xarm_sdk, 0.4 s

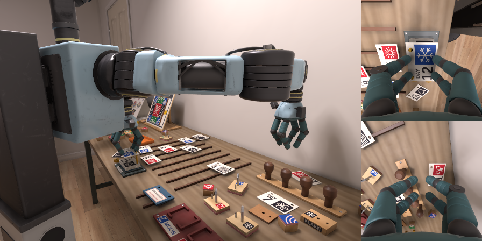R 448 -511 126, 0 0 -100, 75 -66 0, 13, tips 19 -15 131, 19 15 131, -19 15 131, -19 -15 131. L 233 8 82, 0 0 -100, -91 42 0, 38, tips 19 27 131, 19 -27 131, -19 -27 131, -19 27 131. Base. Camera -281 -607 357, 80 56 -22, 57 -82 -4
right.set_servo_cartesian([447.6, -510.6, 125.7, -179.8, 0.0, 48.3])
right.set_gripper_position(101)
right.move_thumb(18.5, -14.5, 130.8)
right.move_index(18.6, 15.0, 131.1)
right.move_middle(-18.6, 14.9, 131.1)
right.move_ring(-18.6, -15.0, 131.2)
left.set_servo_cartesian([232.8, 8.2, 81.7, 179.8, -0.2, -114.8])
left.set_gripper_position(287)
left.move_thumb(18.5, 26.9, 130.7)
left.move_index(18.6, -27.0, 130.8)
left.move_middle(-18.6, -26.9, 130.8)
left.move_ring(-18.6, 27.0, 130.9)
base.move(0.0, 0.0, 0.0)

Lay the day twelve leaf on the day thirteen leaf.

right.set_servo_cartesian([447.7, -510.4, 125.8, -179.8, 0.1, 48.3])
right.set_gripper_position(97)
right.move_thumb(18.5, -14.6, 130.7)
right.move_index(18.6, 14.5, 130.8)
right.move_middle(-18.6, 14.5, 130.8)
right.move_ring(-18.6, -14.6, 130.9)
left.set_servo_cartesian([233.2, 7.7, 73.2, 179.8, -0.1, -114.5])
left.set_gripper_position(174)
left.move_thumb(18.5, 20.5, 129.2)
left.move_index(18.6, -16.4, 128.4)
left.move_middle(-18.6, -16.3, 128.3)
left.move_ring(-18.6, 16.7, 128.5)
base.move(-0.1, 0.1, 0.0)
